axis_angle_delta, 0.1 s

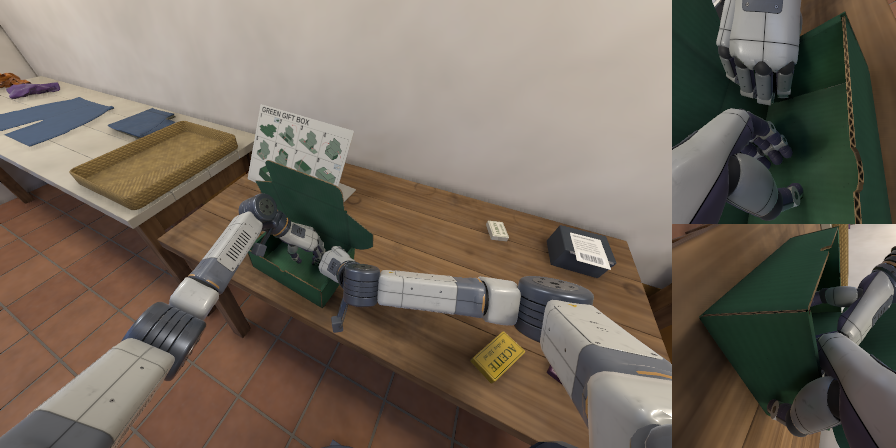R 552 -81 35, 49 -39 -78, 62 79 0, 6, tips 15 33 124, 21 53 125, 4 54 125, -13 53 121, -28 52 109. L 608 18 22, 7 -1 -100, 15 99 0, 30, tips 15 -24 124, 21 -69 125, 4 -69 125, -13 -69 122, -27 -72 109. Base. Head -7 45. Camera 131 -10 640, 70 -9 -70, -12 -99 0

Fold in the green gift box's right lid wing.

right position: 0.0 -0.2 0.0; rotation: 0.03 -0.04 1.00 0.5; gripper: 0.0; thumb: 0.2 2.1 -0.7; index: -0.1 -1.0 -0.4; middle: 0.0 -0.4 -0.1; ring: 0.1 -0.2 -0.1; little: 0.1 -0.1 0.0
left gripper: 3.0; thumb: 0.0 0.0 0.0; index: 0.0 0.0 0.0; middle: 0.0 0.1 0.0; ring: 0.0 0.0 0.0; little: 0.0 -0.1 0.0
base: 0.0 0.0 0.0
